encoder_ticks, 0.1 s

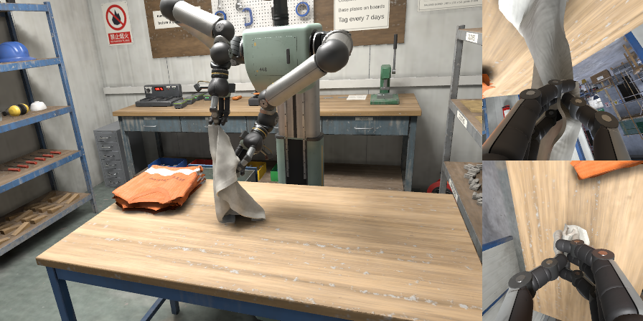R joints 126 18 -116 115 -64 7 -8, 524 -56 1156, 32 1 -95, -92 -22 -31, 0, tips 0 -3 142, 23 0 143, 0 14 149, -23 0 143. L joints 91 18 -124 119 -47 -67 46, 543 23 994, 79 -18 -59, 47 80 38, 0, tips 0 8 144, 23 7 143, 0 -10 149, -23 3 145. Torso joints 847. Base. Camera 1579 656 1449, -81 -48 -33, -49 87 -8
3483,2251,727,3357,1319,2125,1957,0,0,-3,142,23,0,143,0,14,149,-23,0,143,3087,2255,642,3401,1517,1280,2569,0,0,8,144,23,7,143,0,-10,149,-23,3,145,847,0,0,2048

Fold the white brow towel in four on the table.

3481,2249,727,3354,1317,2126,1959,0,0,5,138,23,0,143,0,0,143,-23,0,143,3078,2249,634,3395,1535,1261,2570,0,0,-7,137,23,8,143,0,6,142,-23,8,142,847,0,0,2048
